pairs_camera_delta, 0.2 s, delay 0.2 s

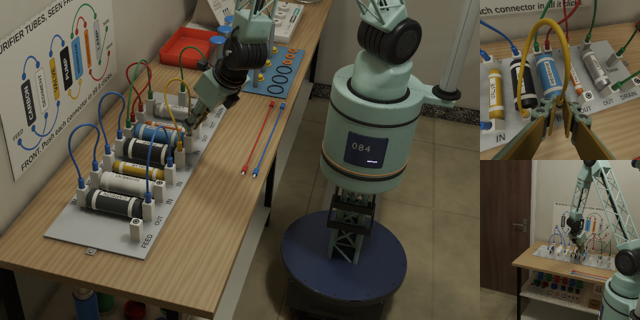R -138 -107 1759, -45 47 76, 63 -44 64, 13. Base. Camera 1075, 5 -81 -59

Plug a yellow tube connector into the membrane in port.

position x=-1 y=+11 z=+10 rotation rx=-0.2 ry=-0.2 rz=+0.2 grip=-13
